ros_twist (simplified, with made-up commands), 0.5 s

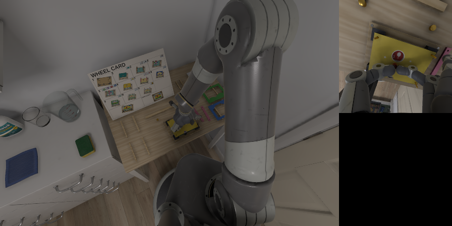R 358 233 37, 1 0 -100, 88 -48 0, 1, tips 0 -13 153, 30 117 163, 0 12 156, -30 114 166. Base. Head 20 62. Camera -1 178 860, 44 16 -88, 35 -94 0

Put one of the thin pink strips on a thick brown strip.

twist: {linear: {x: 0.014, y: -0.011, z: 0.069}, angular: {x: 0.00, y: 0.00, z: -0.02}}
gripper: {position: 0.015}
thumb: {thumb_x: 0.000, thumb_y: -0.014, thumb_z: 0.003}
index: {index_x: 0.000, index_y: 0.012, index_z: -0.010}
middle: {middle_x: 0.000, middle_y: 0.018, middle_z: 0.006}
ring: {ring_x: 0.000, ring_y: 0.008, ring_z: -0.007}
cmd_vel: {linear: {x: 0.000, y: 0.000}, angular: {z: 0.000}}
head: {pan: 0.00, tilt: 0.00}
